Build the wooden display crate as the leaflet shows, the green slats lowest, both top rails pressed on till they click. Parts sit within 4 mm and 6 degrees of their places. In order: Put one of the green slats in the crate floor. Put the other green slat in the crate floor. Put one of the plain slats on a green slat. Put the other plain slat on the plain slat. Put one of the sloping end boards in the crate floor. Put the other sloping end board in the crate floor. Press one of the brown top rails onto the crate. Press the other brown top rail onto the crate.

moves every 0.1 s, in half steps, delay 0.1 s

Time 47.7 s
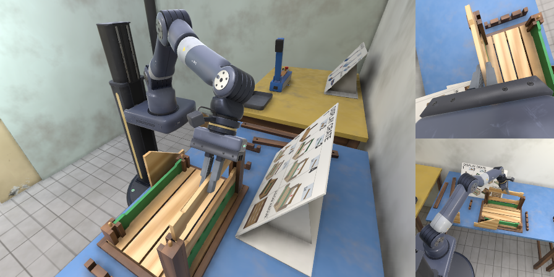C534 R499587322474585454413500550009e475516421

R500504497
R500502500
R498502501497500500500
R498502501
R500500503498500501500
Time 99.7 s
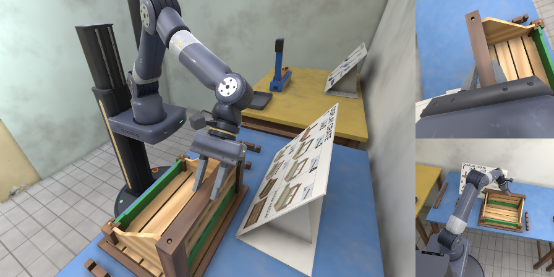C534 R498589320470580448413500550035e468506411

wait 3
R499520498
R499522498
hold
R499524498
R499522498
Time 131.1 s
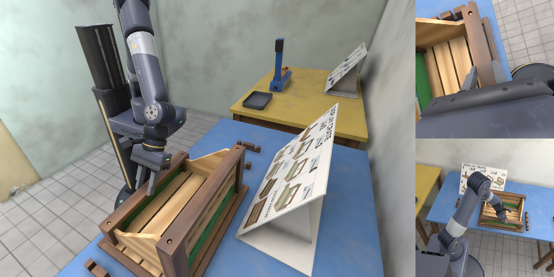C534 R452614346475587457413500550035e448494417

hold
hold
hold
R500500500500500500519
R500500497
R501500494
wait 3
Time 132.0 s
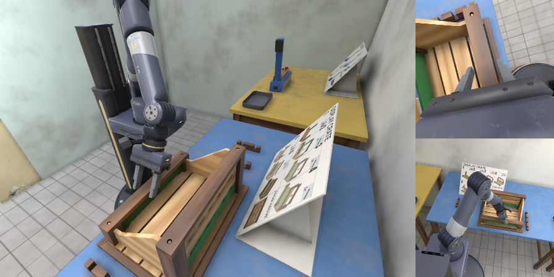C534 R452614345475587457413500550054e448495416

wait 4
R501502502
hold
hold
hold
R500482503499500498500
R498462504499500498521
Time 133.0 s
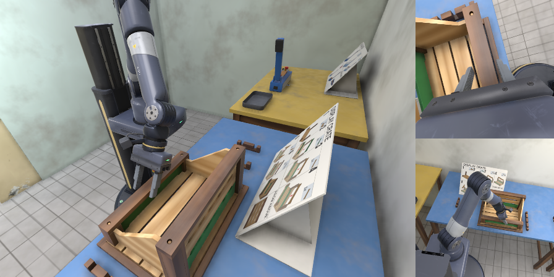C534 R453614346475587457413500550054e448495416

R499438508
R500426516
R500420528
R500430541
R499442552
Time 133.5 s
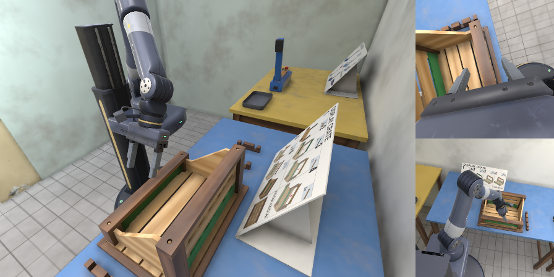C534 R452596350476587456413501550075e443487430

R497456557
R498474545
R500488531
R500496516
hold
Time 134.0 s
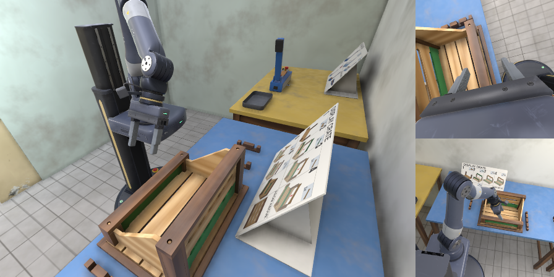C534 R452587362476586456413501550075e438481445

hold
hold
hold
hold
hold
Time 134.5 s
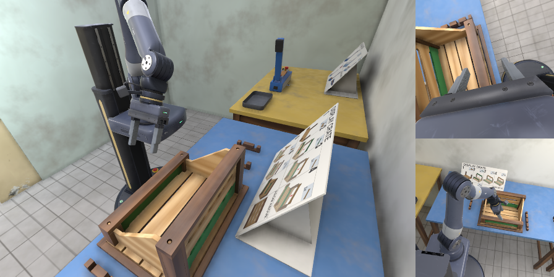C534 R452587362476587456413501550075e437481446

hold
hold
hold
hold
hold
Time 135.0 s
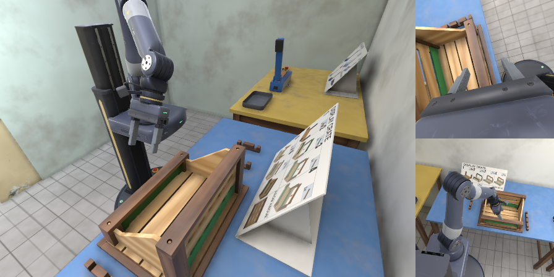C534 R452587362476587456413501550075e437481446

done
